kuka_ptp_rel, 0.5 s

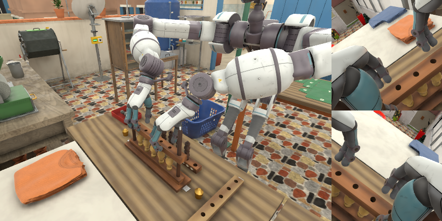R joints 125 48 -109 106 58 -54 70, 794 -157 166, -1 7 -100, 100 7 0, 46, tips 22 25 153, 34 93 155, 9 91 154. L joints 128 32 -114 98 63 -44 68, 810 0 156, -2 -10 -99, -96 29 -1, 48, tips 22 -25 153, 33 -94 154, 9 -92 154. Torso joints 437. Base. Camera 1247 396 623, -65 -59 -49, -67 74 0

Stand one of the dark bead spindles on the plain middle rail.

R: PTP_REL {A1 8.80, A2 2.23, A3 2.25, A4 0.57, A5 11.48, A6 -4.67, A7 -9.39}
R: GRIP(43.2)
R: SET_thumb({thumb_x -0.1, thumb_y 1.0, thumb_z 0.0})
R: SET_index({index_x 0.0, index_y -3.9, index_z -0.1})
R: SET_middle({middle_x 0.0, middle_y -1.9, middle_z -0.1})
L: PTP_REL {A1 3.89, A2 -0.11, A3 -0.07, A4 4.46, A5 -0.09, A6 -1.96, A7 -0.32}
L: GRIP(37.0)
L: SET_thumb({thumb_x 0.1, thumb_y -5.6, thumb_z 0.0})
L: SET_index({index_x -0.1, index_y 7.2, index_z 0.6})
L: SET_middle({middle_x 0.0, middle_y 3.7, middle_z 0.1})
SET_torso({t1 -1.3})
